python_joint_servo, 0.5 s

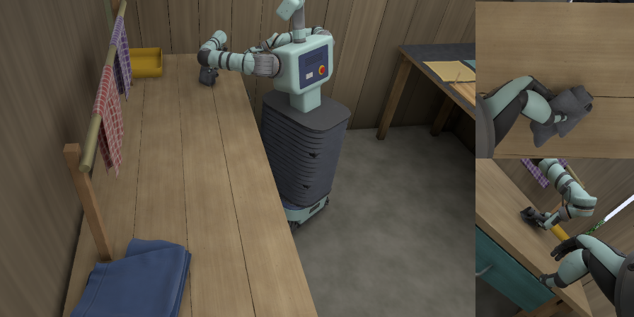R joints 66 63 -59 129 51 -40 49, 473 -34 863, 23 36 -91, 50 76 42, 40, tips 13 13 104, 18 66 105, 4 66 105. L joints 88 48 -70 88 133 -140 38, 516 227 846, -24 83 -50, -13 48 87, 8, tips 12 -20 105, 18 -39 105, 4 -41 106. Torso joints 150. Base. Camera -1019 1435 1893, 55 -52 -66, -66 -75 4
right.servo_j([1.146, 1.099, -1.034, 2.250, 0.888, -0.703, 0.861])
right.gripper.move(0.040)
right.move_thumb(0.013, 0.013, 0.104)
right.move_index(0.018, 0.066, 0.105)
right.move_middle(0.004, 0.066, 0.105)
left.servo_j([1.541, 0.841, -1.222, 1.541, 2.323, -2.448, 0.655])
left.gripper.move(0.008)
left.move_thumb(0.012, -0.020, 0.105)
left.move_index(0.018, -0.039, 0.105)
left.move_middle(0.004, -0.041, 0.106)
torso.move(0.150)
base.move(0.000, 0.000, 0.000)

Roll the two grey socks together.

right.servo_j([1.146, 1.099, -1.035, 2.249, 0.888, -0.702, 0.860])
right.gripper.move(0.041)
right.move_thumb(0.013, 0.012, 0.105)
right.move_middle(0.004, 0.066, 0.106)
left.servo_j([1.535, 0.822, -1.220, 1.525, 2.308, -2.441, 0.650])
left.gripper.move(0.000)
left.move_thumb(0.018, -0.064, 0.084)
left.move_index(0.014, -0.014, 0.088)
left.move_middle(0.005, -0.027, 0.097)
